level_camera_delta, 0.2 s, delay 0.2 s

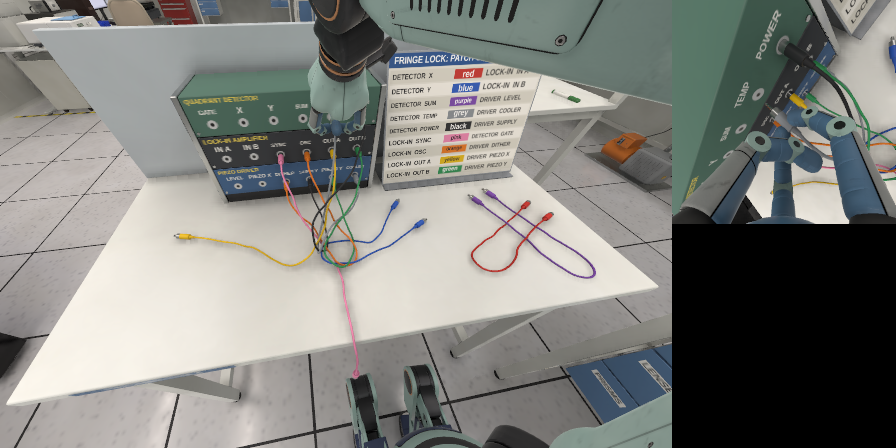R -5 200 431, -8 81 58, 13 59 -80, 20, tips 0 29 108, 12 6 145, -10 4 144. Base. Head -9 49. Camera 1276, 0 75 66, 100 0 0

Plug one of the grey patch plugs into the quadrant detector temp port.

R500499514497499500485t500500501i487498493m512501495 B500500500 E499500
